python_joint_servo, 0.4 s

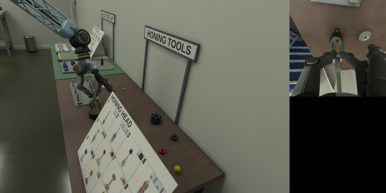R joints -28 39 -47 107 4 49 19, 637 -185 129, -18 -39 -91, 83 -56 8, 6, tips 0 -15 175, 30 99 175, 0 15 177, -30 99 175. Torso joints 436. Camera 15 -759 580, 80 36 -48, 45 -89 9
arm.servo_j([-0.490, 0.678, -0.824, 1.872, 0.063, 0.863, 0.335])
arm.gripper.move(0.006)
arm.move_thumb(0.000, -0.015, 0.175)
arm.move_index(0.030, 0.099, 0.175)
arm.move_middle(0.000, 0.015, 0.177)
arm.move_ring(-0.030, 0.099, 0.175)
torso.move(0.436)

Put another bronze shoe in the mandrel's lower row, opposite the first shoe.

arm.servo_j([-0.480, 0.685, -0.818, 1.879, 0.067, 0.848, 0.331])
arm.gripper.move(0.000)
arm.move_thumb(0.000, -0.004, 0.171)
arm.move_middle(0.000, -0.002, 0.171)
